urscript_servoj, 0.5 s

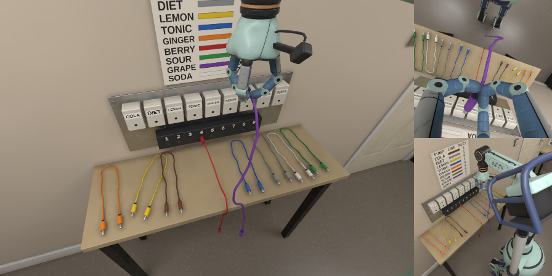R joints -2 -5 82 0 97 -77, 364 11 1294, -3 0 -100, 19 98 -1, 1, tips 0 -13 133, 1 2 132, -8 5 131. Torso joints 262. Base. Camera 53 187 1515, 69 -20 -69, -28 -96 0
servoj([-0.0347, -0.0911, 1.4253, -0.0081, 1.6912, -1.3457])
rq_move(254)
set_thumb([0.000, -0.013, 0.133])
set_index([0.001, 0.002, 0.132])
set_middle([-0.008, 0.005, 0.131])
set_torso([0.262])
set_base([0.000, 0.000, 0.0000])

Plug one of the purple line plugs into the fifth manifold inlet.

servoj([0.0047, -0.0192, 1.7581, -0.0012, 1.3064, -1.5170])
rq_move(227)
set_thumb([0.000, 0.007, 0.116])
set_index([-0.022, -0.013, 0.105])
set_middle([0.014, -0.008, 0.108])
